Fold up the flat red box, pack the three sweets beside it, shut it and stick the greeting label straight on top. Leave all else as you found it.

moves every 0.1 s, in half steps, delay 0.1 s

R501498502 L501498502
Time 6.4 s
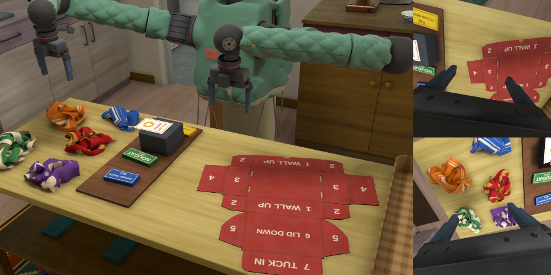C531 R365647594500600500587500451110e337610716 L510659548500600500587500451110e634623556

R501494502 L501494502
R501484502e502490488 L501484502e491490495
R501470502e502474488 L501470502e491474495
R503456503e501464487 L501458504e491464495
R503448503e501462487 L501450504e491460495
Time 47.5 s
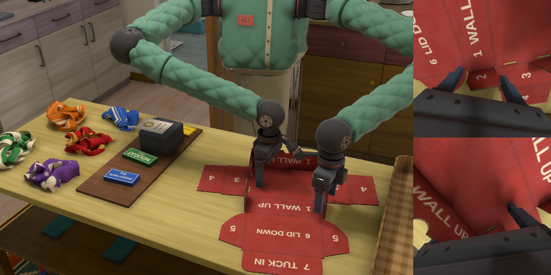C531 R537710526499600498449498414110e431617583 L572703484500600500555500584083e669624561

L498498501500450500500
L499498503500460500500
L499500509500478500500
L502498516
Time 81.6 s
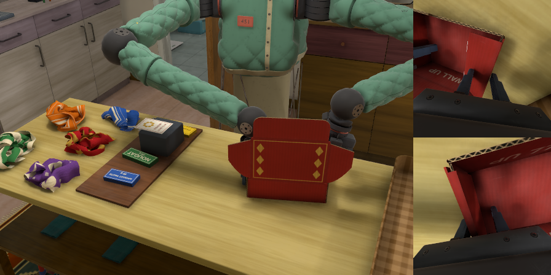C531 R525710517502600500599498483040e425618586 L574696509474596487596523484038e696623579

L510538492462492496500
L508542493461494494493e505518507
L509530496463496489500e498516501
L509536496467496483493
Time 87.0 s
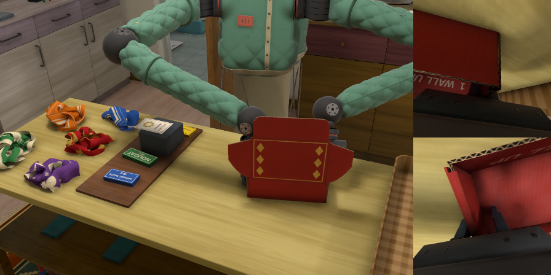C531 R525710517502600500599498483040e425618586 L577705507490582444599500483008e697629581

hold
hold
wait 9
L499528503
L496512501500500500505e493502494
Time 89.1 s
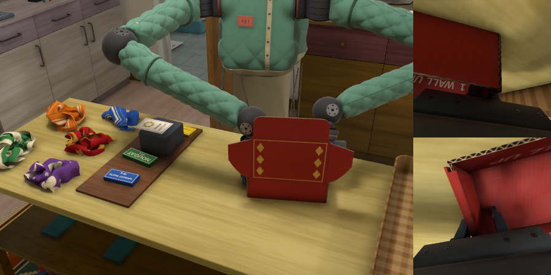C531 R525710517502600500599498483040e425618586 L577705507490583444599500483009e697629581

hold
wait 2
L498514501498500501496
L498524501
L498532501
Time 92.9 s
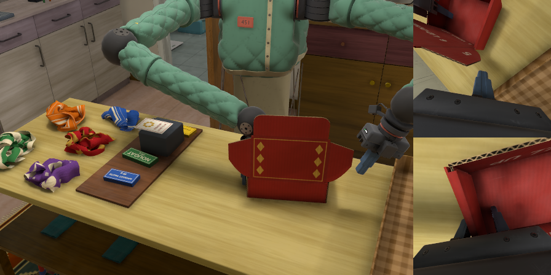C531 R525710517502600500599498483040e424618586 L590675482460591507592540502000e692619576

L465498546486494501500
L489498558475490503500
L500498565470488506500
L488498561468486506500
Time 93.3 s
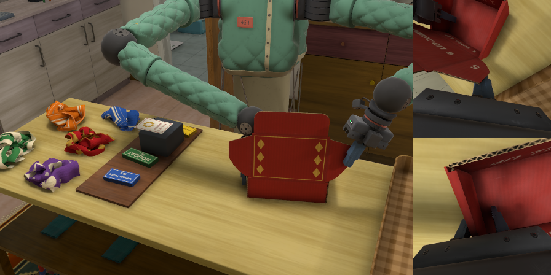C531 R525710517502600500599498483040e424618586 L585675492459591494591541502000e698619581

L470498555467486503500
L457498549466488496500
L448496538464496486500e488492487
L445496524465504477500
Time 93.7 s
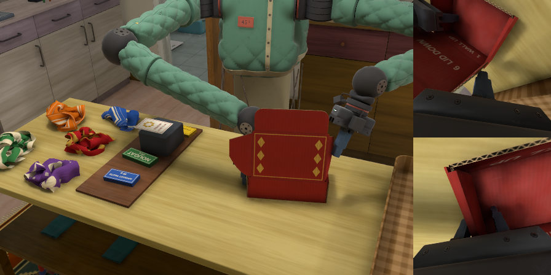C531 R525710517502600500599498483041e424618586 L579676502461586468591541500000e706620589

L439496509472512468500
L440500496483516464500
L446500483495516465500
L455502475505514470500
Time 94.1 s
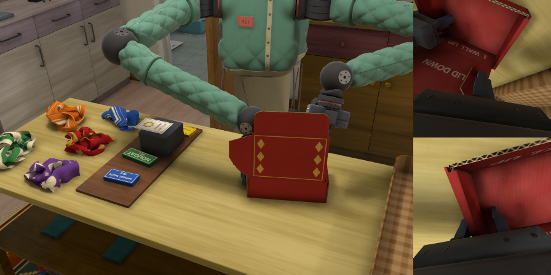C531 R525710517502600500599498483040e424618586 L568675503477586455597519486000e697617580

L467502470509508479500
L480500471508502488500
L491498482
L495498493
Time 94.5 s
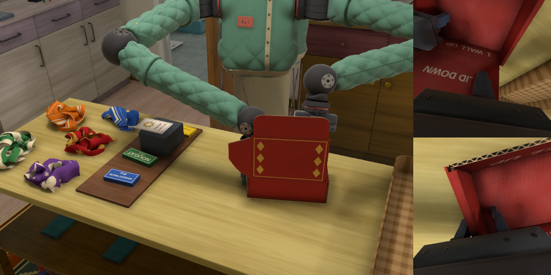C531 R525710517502600500599498483040e424618586 L562676498487591461598506482000e685614571

hold
hold
L506500530509500494500
L511504560519500488510
Re513518495 L513512575525498486500e493492494
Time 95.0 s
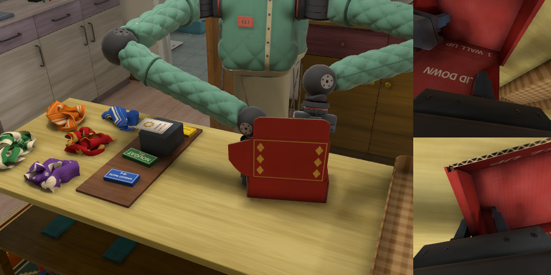C531 R525710517502600500599498483040e424618586 L562676499488592463598505482000e684614570

Re513518495 L509520576525498488530e491496493
L503532566522500491500
L498542555519500494523
L496548545518500497500
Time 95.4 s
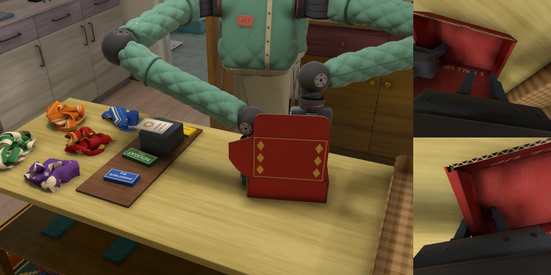C531 R525710517502600500599498483041e424618586 L564681514496598479599500483034e684613570

R501518504 L496550538520500496497
R501498502 L496556532525500497500
R501472502 L495562526532500498489
R500434504 L497562519534500499500
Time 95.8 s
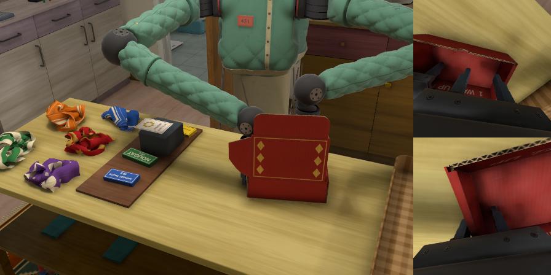C531 R525710517501600500599499483041e424618586 L564692522499600494599500483051e682618568

R496402506498500501496 L498560516533500497497e463532478
R490398506499502498500 L497554514525500499500
R477406503499502492487 L496550510517500500500
R457428496497504482500 L498542505
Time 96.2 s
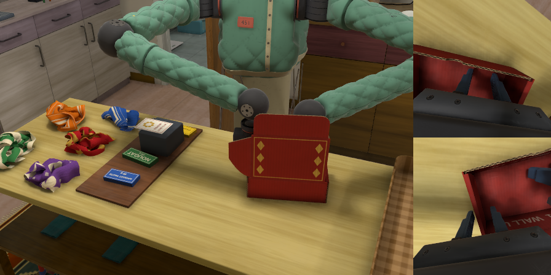C531 R525693518501600500599499483037e422609588 L564706525500599517599503484040e677624565

R435452489497506471486e427518544 L499534503502500499500
R423464485497508465500e416534555 L498534501
R423468479496510463491e420540558
R430472465497512467500
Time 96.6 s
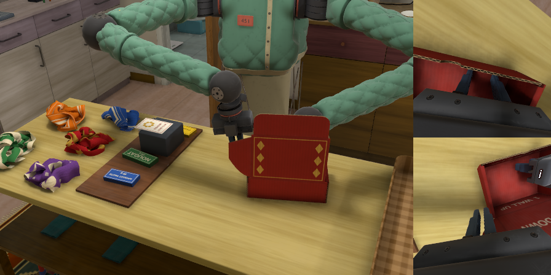C531 R513680516520598497596480479010e406609598 L563709525502598520599501484041e674626564

R448476450500512472500
R470480435502512482500
R488486432504512490500
R499490453502508495500
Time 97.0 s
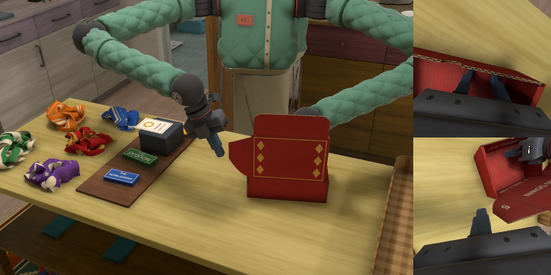C531 R501676506539592494588461471000e397616605 L563709525503598520599501484041e674626564

hold
hold
hold
hold
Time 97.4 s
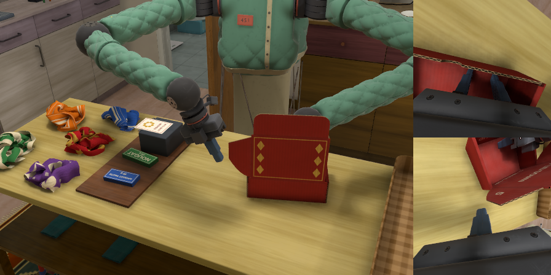C531 R500675500540591493586460468000e400617603 L563709525503598521599501484041e674626564

R500498500
hold
R498498501
hold
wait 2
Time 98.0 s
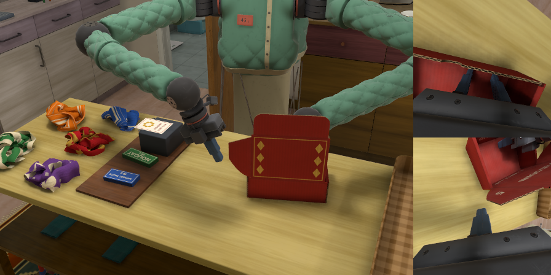C531 R500675500540591493586460468000e400617603 L563709525503598521599501484041e674626564

R529500497
R555502497498502501500
R550502519488506503500
R529498545478510504500
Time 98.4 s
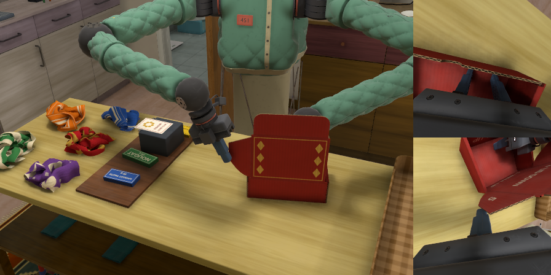C531 R507675500540591492586460468000e403617600 L563709525503598521599501484041e674626564

R521496558469514504500
R529496555467514504500
R543498548467514509500
R552498533469512514500
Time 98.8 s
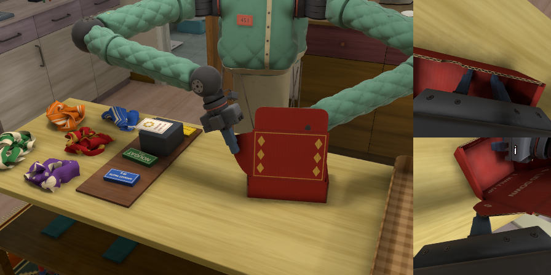C531 R513675511534588468584456468000e396613606 L563709525503598521599501484041e674626564

R559496519471504524500e545472463
R562496503473496535500e567460447
R558498488485488538500
R552500475497484540500
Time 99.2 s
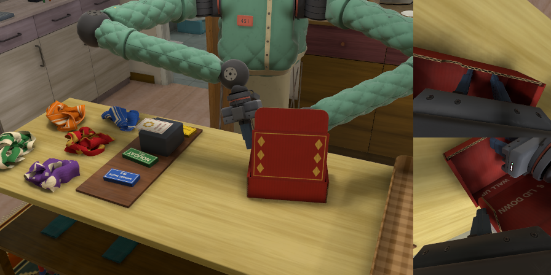C531 R525675514516585449591468475000e404607600 L563709525503598521599501484041e674626564

R543502463508484536500
R532502457514486529500
R518500458515492516500
R508500467511498506500
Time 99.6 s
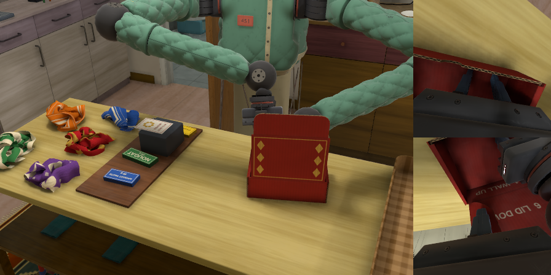C531 R533675506501589455598491484000e422599589 L563709525503598521599501484041e674626564

R501500480
R501498491503500501500
hold
R500498500
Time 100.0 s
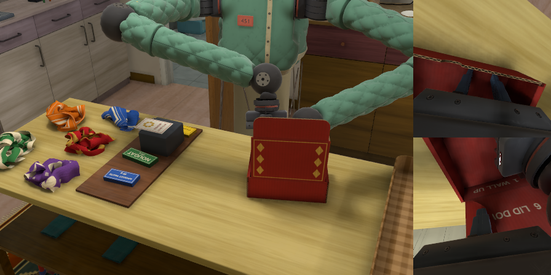C531 R534676502499591459599493484000e427598586 L563709525503598521599501484041e674626564

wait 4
R496500501
hold
hold
R498498501
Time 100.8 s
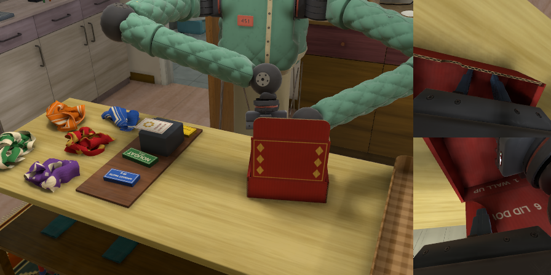C531 R533676502499591459599493484000e427599586 L563709525503598521599501484041e674626564

hold
R497498503501500502500
R495498519506502509500
R494500539513504516500
R495502558520504522500
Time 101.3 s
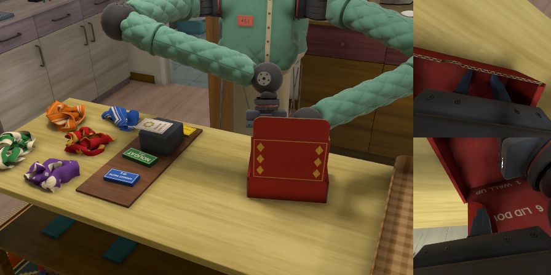C531 R533676505495592462599498483000e427598586 L563709525503598521599501484041e674626564

R494504571523504521500 L500530500498500505507
R493508585527502509500 L499522498487500505500
R488512593530500494520 L500508494476500505515
R470516587528500489500 L504490490467500504500
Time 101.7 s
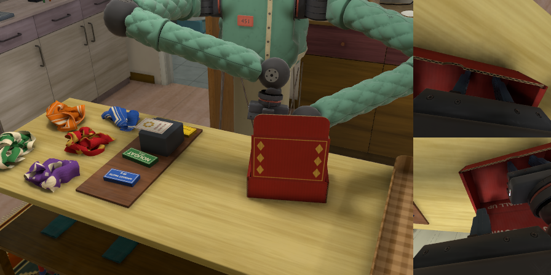C531 R532677520486597479598510482000e430594585 L562709525502599515599501484055e674626564

R450520574523500487540e433528531 L506468489463500504488
R435518563518500486526 L506432500464498506500
R426516557514502488519 L507410512468494506475
R426516553513508488500 L516408513474488506500
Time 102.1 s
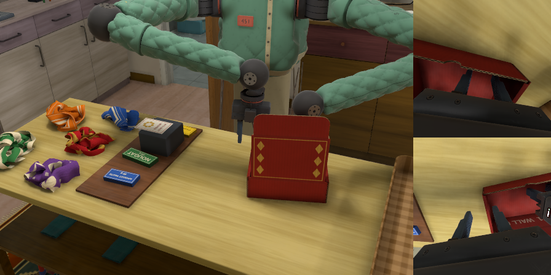C531 R521682534495600494599504483057e416598592 L565701523499600491599500486033e681621568

R437514547510516492500 L526420507483482507500
R452508541505526496500 L543448496499476509500e537482528
R461504542504534499500 L562472488513472510500
R465500542502536499500e466502529 L569486485519470510500
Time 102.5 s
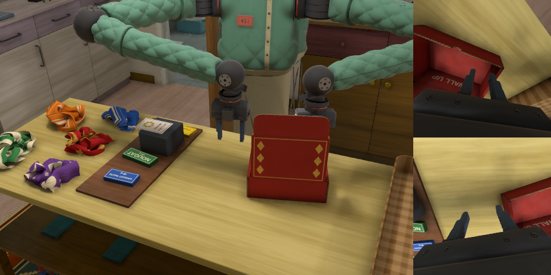C531 R509684544500600499595500470060e401603602 L572687524495598483600505500031e691615575

R463498543500538500500e470496527 L569486485520470512500
R462498541500538500500 L566486487519470510500
R463498543500538500500 L565486485519468510504
R463502543500536500500 L554492479519468510500
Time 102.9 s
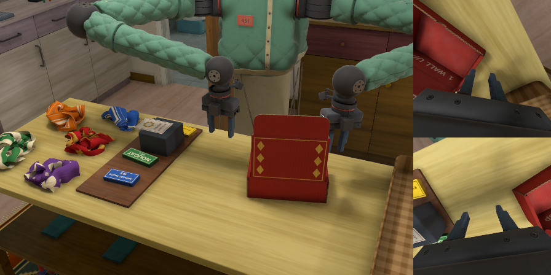C531 R502684552500600500583500444060e393602609 L587684520490599496597511524031e701615584

R464500540500536500500 L541492467516468509513
R464500540500538500500 L525496454516466509500
R463498543500538500500 L511498446514466507510
R465498542502536499500 L506498444514466507500
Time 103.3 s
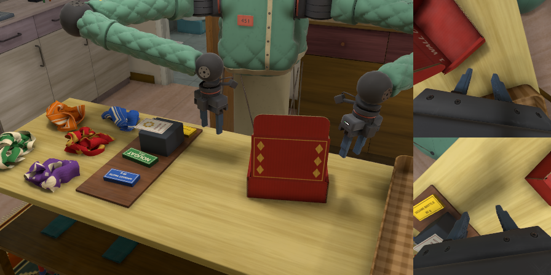C531 R494685561500600499564499423060e385602618 L595683512483598506587512548053e704616587

R465498542502538499500e474502532 L506496444514466507510
R465498542500538500500 L505498442514466507500
R465498542500536500500 L503500443511466506508
R463500543500536500500 L501502444514466507500e466506468
